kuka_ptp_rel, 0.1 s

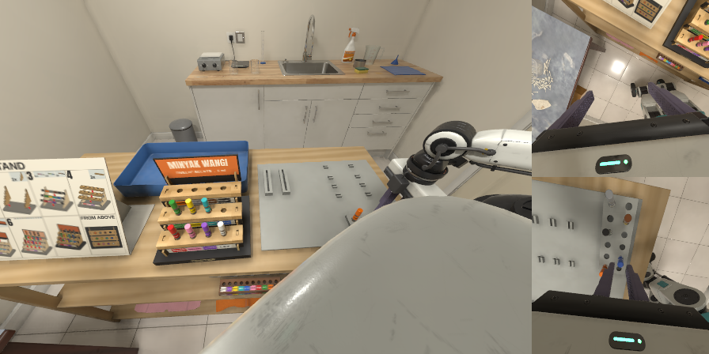R joints 76 131 -93 133 -93 73 -55, 157 -495 111, 1 0 -100, -84 55 -1, 28. L joints 115 67 -87 110 -71 111 -133, 380 330 324, 0 0 -100, 0 -100 0, 128. Torso joints 386. Base. Head -37 45. Camera 135 -49 557, 56 -43 -71, -60 -80 0

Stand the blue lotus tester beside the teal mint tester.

R: PTP_REL {A1 -0.12, A2 -0.06, A3 -0.08, A4 0.09, A5 -0.25, A6 -0.07, A7 0.69}
